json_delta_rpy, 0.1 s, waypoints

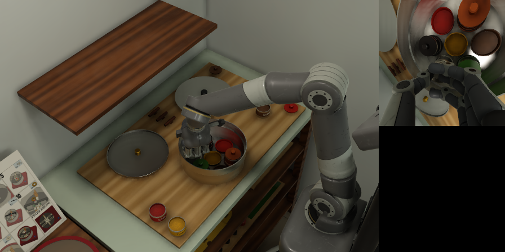R 567 -26 99, 23 -22 -95, -68 67 -31, 9, tips 0 -30 180, 30 -17 152, 0 2 169, -30 -16 152. Base. Camera 4 872 1321, 37 -58 -73, -86 -50 -4

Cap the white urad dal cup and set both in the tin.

{"arm": {"position": {"x": -0.2, "y": -0.2, "z": -11.0}, "rotation": {"roll": 0.1, "pitch": -0.1, "yaw": 0.0}, "grip": 0.00, "thumb": {"thumb_x": 0.0, "thumb_y": 12.0, "thumb_z": -3.0}, "index": {"index_x": 0.0, "index_y": 0.4, "index_z": 0.3}, "middle": {"middle_x": 0.0, "middle_y": -13.1, "middle_z": -7.8}, "ring": {"ring_x": 0.0, "ring_y": -0.1, "ring_z": 0.0}}, "base": {"forward": -0.1, "left": 0.0, "turn_left": 0.0}}
